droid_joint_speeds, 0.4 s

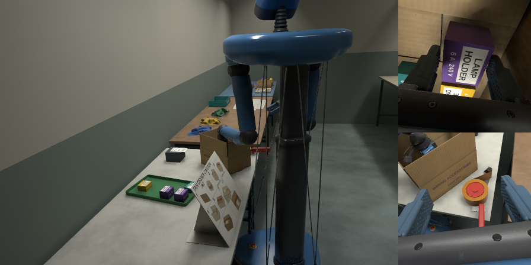R joints 22 -3 122 70 -111 111, 411 -138 325, 18 87 -45, 98 -19 2, 94. L joints 8 -20 108 -3 -78 16, 337 260 48, 16 7 -99, -40 92 0, 65. Torso joints 767. Base. Camera -1455 800 850, 93 -21 -30, -24 -97 -7

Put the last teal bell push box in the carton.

[0.00, 0.00, 0.00, 0.00, 0.00, 0.00, 0.00, -0.01, -0.04, 0.36, 0.00, -0.31, 0.00, 0.31, 0.000, 0.000, 0.000, 0.000]
